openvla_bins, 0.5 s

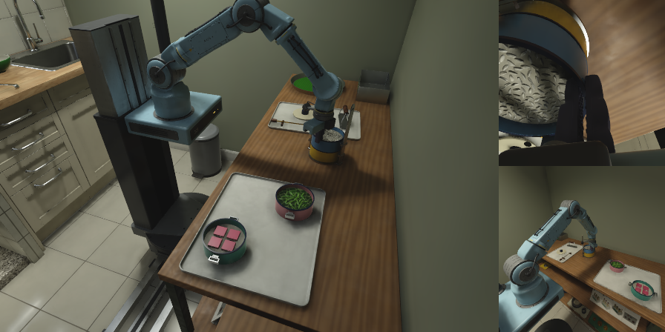R 252 -99 1038, 1 78 62, -76 41 -50, 3. Camera 659, 0 -79 -61

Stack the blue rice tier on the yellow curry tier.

128 129 128 127 127 129 65
